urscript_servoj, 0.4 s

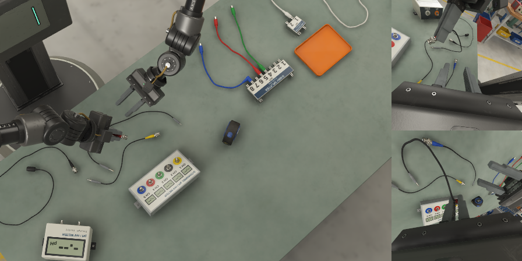R joints 114 5 -120 105 -26 0 -18, 504 95 142, 16 55 -82, -54 74 39, 8. L joints -62 130 31 123 2 20 82, 440 164 131, 1 -83 -56, -98 -12 16, 34. Torso joints 715. Camera 1001 -91 1748, -22 23 -95, 57 82 6
servoj([1.9836, 0.0818, -2.0939, 1.8313, -0.4580, -0.0067, -0.3057]) # right
rq_move(237) # right
servoj([-1.0845, 2.2758, 0.5444, 2.1425, 0.0355, 0.3468, 1.4389]) # left
rq_move(176) # left
set_torso([0.715])

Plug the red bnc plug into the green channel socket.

servoj([1.9136, 0.0708, -2.0490, 1.6945, -0.5005, 0.0438, -0.0836]) # right
rq_move(255) # right
